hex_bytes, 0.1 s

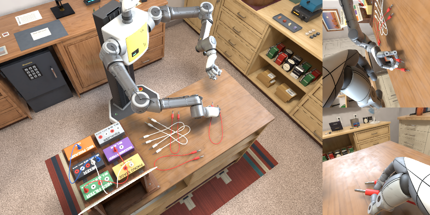R 368 1267 841, 13 75 65, 98 0 -20, 1, tips 18 37 122, 19 62 124, 7 47 74, -11 43 66. L 396 1120 992, 66 56 -50, 60 0 80, 12, tips 16 -31 122, 18 -71 123, 7 -47 80, -11 -43 71. Base. Camera 1288, 1 83 55, 100 -2 0

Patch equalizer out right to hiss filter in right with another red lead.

8C98087388117B87ECFEC80080080080080080080080080080080D7F18008007F9800800800E25800800800800800800800800800800800800800800800
